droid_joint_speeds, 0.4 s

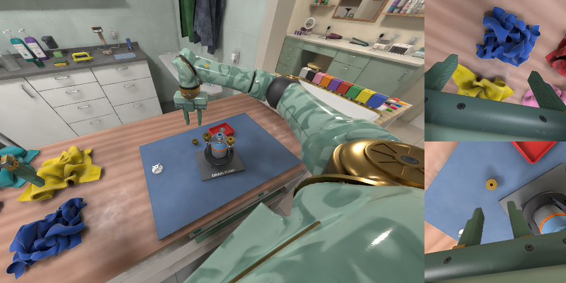R joints 86 47 -72 90 -141 124 42, 532 -285 159, 1 0 -100, -69 -72 0, 37. L joints 108 41 -95 91 135 -112 87, 525 222 206, 0 0 -100, 0 100 0, 110. Torso joints 327. Base. Head -40 46. Camera 133 -51 514, 54 -44 -72, -64 -77 0

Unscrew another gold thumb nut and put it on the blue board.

[0.25, 0.17, 0.05, 0.42, 0.05, 0.41, 1.91, 0.66, -0.01, 0.00, 0.00, 0.00, -0.01, 0.00, 0.00, 0.00, 0.002, 0.000, 0.000, 0.000, 0.00, 0.00]
